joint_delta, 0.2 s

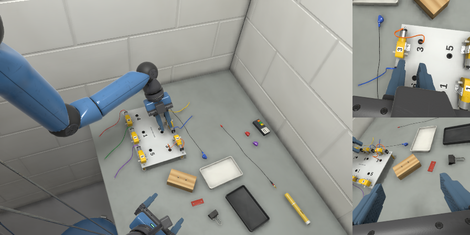R joints -21 -32 117 25 -32 164, 375 -49 163, 67 50 -55, 47 -86 -20, 94. L joints 23 9 86 29 -95 -113, 499 272 116, 18 -45 -87, -98 1 -20, 22. Torso joints 830. Base. Camera 238 -298 983, 29 54 -79, 92 -38 8

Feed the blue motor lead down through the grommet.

L482519506449498442500 B500500500
